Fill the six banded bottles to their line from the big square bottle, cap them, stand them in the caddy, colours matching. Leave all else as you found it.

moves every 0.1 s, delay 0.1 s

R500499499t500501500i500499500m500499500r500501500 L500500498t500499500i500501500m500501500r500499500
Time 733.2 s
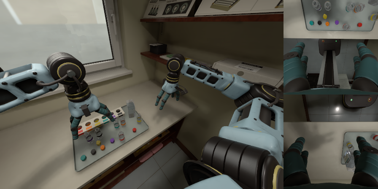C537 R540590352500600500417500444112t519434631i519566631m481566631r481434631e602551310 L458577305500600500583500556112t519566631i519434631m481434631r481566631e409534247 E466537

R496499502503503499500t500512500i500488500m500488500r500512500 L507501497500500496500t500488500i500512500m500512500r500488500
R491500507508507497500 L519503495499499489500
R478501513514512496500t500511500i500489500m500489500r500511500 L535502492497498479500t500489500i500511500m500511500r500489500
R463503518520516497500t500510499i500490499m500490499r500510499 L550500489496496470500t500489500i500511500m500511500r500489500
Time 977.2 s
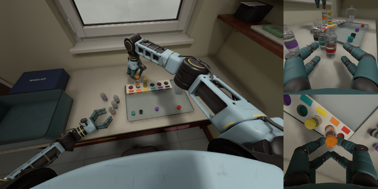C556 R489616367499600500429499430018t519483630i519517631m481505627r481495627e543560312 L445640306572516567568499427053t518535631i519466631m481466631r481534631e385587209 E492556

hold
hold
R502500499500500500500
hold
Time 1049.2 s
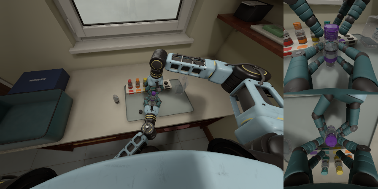C556 R517619337500600500401500489024t519480631i519520631m481519631r481481631e586562306 L517633332517519597599499483025t519521631i519480630m481478631r481520631e453617224 E492556

R499500498500502500500t500517493i500474488m500474488r500526488
R500500499500502500500t500522489i500467482m500469482r500531482
R500499499500503500500t500521490m500478487r500522487
R500499499500504500500t500522490i500466482m500479488r500521488
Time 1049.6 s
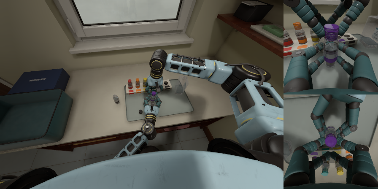C556 R517619337500600500400500491018t519483629i519518630m481505626r481495626e586562306 L517633332517519597599499483025t519520631i519480630m481478631r481521631e453617224 E492556

R500499499500506500500t500519492i500469484m500483490r500518490
R502499498500516500500t500513496i500477491m500491496r500510496
R504499498500528499500t500509498i500484495m500496499r500504499
R506499497500543500500
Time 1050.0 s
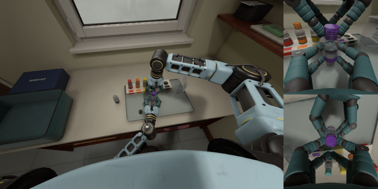C556 R517619337499600500400499503019t519483630i519518630m481506627r481494627e587562305 L517633332517518597599499483025t519520631i519480630m481478631r481520631e453617224 E492556

R507500496500555500500t500511496i500482493m500494497r500506497
R508500494500562500500t500514495i500478491m500490495r500510495e508502495
R507500493500565500500t500518493i500473488m500486492r500514492
R506500491500566500500t500520491i500470485m500483490r500517490
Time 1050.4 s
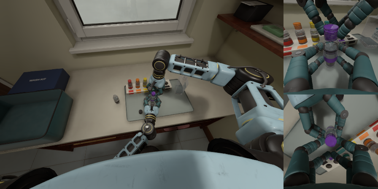C556 R520619336500600500422500562019t519483630i519518631m481506627r481494627e589564304 L517633332517518597599499483025t519520630i519479630m481478631r481520631e453617224 E492556

R504500490500567500500t500522490i500467483m500480488r500520488
R502500489500567500500t500524489i500465480m500478486r500522486 Lt500484494i500526489m500527489r500474489
R501500489500566500500e503504497
R499500489500562500500e502503498
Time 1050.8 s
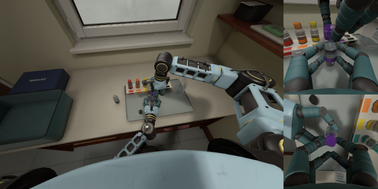C556 R522619333500600500489500599018t518483630i519517631m481505627r481495627e591565302 L516633332517519597599499483025t519520630i519479631m481478631r481520631e453617224 E492556

R497500490500557500500t500523489e500503499
R496499492500549500500i500466481m500479487r500521487
R496499494500542500500
R496500495500535500500
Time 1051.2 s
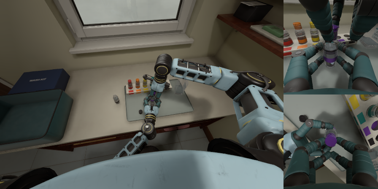C556 R521619330500600500551500586018t518484630i519517631m481505627r481495627e592567302 L517633332517519597599499483025t519520630i519479631m481478631r481520631e453617225 E492556

R496500495500530500500t501520491i500469484m500482489r500518489
R496500496500527500500t501522490i500466481m500479487r500521487
R496499497500524500500t501523489r500521486
R497499498500516500500m500479486
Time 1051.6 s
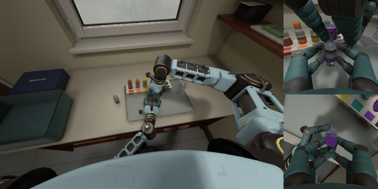C556 R520620329500600500578500563018t518484630i519517631m481505627r481495627e591568301 L517634332517519597599499483025t519520630i519479631m481478631r481520631e453617225 E492556

hold
R499500499500503500500
hold
R499499499500500500500 L499499499500500500500
